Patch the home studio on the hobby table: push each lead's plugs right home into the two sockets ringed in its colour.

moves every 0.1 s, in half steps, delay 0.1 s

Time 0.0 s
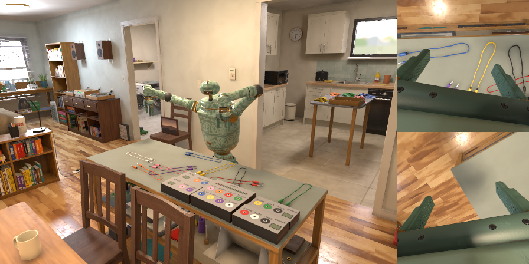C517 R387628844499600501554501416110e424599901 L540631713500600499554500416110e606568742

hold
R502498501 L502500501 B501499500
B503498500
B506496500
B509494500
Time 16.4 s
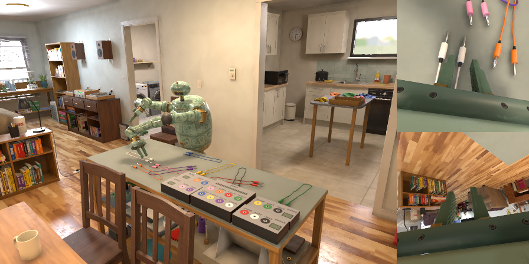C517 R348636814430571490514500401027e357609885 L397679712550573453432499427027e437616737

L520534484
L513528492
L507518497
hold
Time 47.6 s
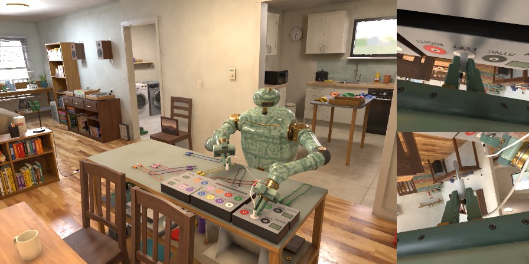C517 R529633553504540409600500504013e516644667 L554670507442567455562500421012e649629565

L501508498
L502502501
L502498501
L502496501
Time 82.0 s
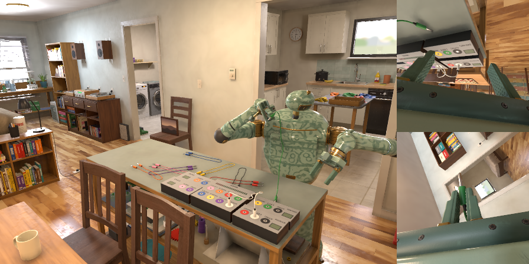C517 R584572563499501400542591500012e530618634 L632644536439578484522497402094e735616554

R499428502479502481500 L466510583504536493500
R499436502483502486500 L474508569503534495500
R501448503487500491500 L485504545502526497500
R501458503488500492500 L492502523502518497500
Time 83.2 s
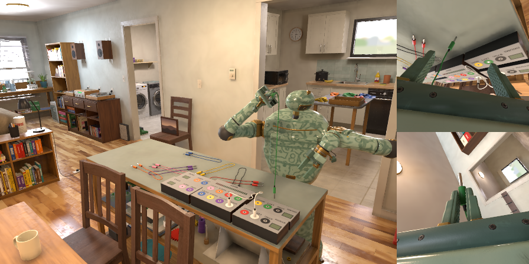C517 R583549563496479402557580481012e536612628 L623647557443582507487500401094e725615550

hold
hold
hold
hold
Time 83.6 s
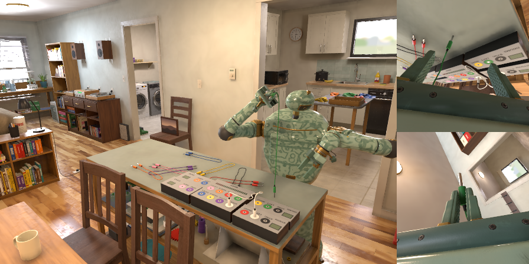C517 R583549563496479402556580481012e536613628 L623647557443582507487500401094e725615550

L490514508497502501460
L477530514493502500460
L465542520490500501460
L459548526492500502487
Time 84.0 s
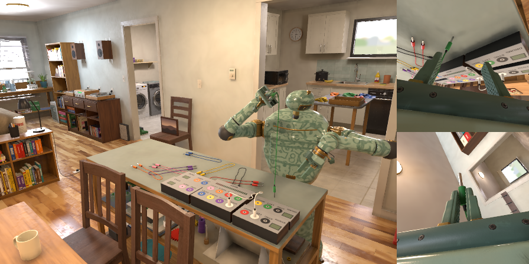C517 R583549563496479402556580481012e536613628 L621650558443582505487497401055e723617549

L455552528493500500500
L454552527493500500500
L452550526493500500500
L450550525494500501500
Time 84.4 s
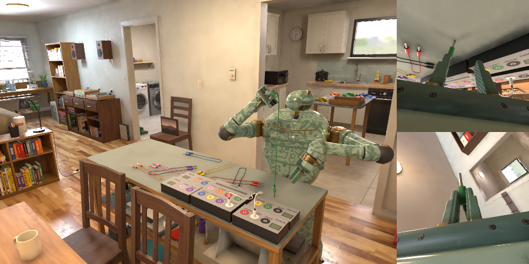C517 R583549563496479402556580481012e536612628 L611661563443582501487492401042e713621547

L448548526494500501500
L447544523494500501500
L449538520
L454530516
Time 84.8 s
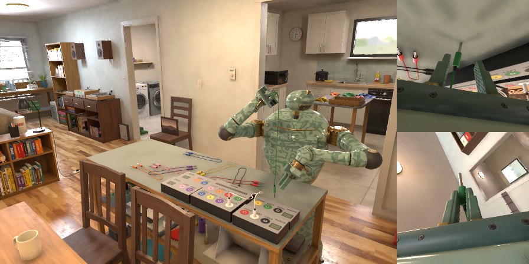C517 R583549563496479402557580481012e536612628 L600672568443582497487488402042e699628546

L467518510
L480508506
L489502502
L497500501
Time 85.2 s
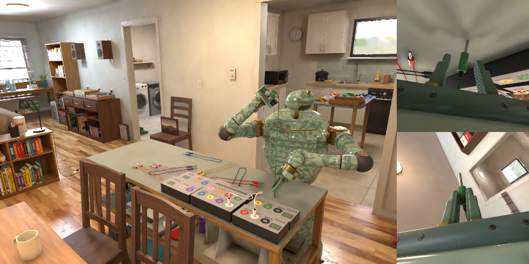C517 R583549563496479402557580481012e536612628 L592677571443582497487487402042e691631547

hold
hold
hold
L496502500492498487500
L491506499487498475460
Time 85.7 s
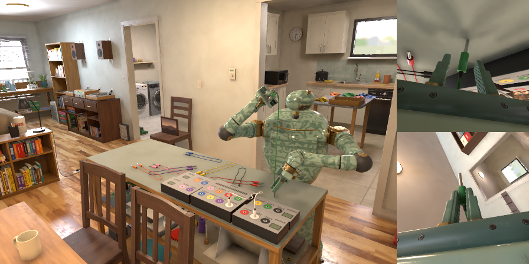C517 R583549563496479402556580481012e536613628 L592677571443582497487487402042e690631547

L493502500490500482460
L499500502497500493460
L502498501498500499487
hold
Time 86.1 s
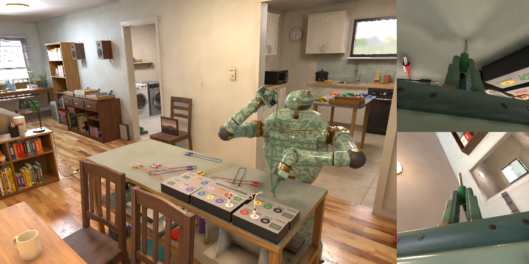C517 R583549563496479402557580481012e536613628 L590678571453588492486483402013e683626548

hold
hold
hold
R498502503501500498500 L503496499500498500500
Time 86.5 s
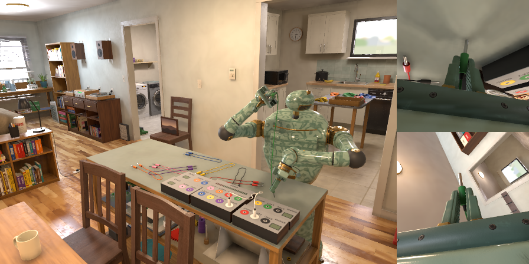C517 R583549563496479402557580481012e536613628 L590678571453588491486482403013e683626548

R483514508504504493500 L506478494502494501500
R466532516510506488500 L510454488502488504500
R447556523515508481500 L521432471504482505500
R434574524521510475500 L537422455506476506500
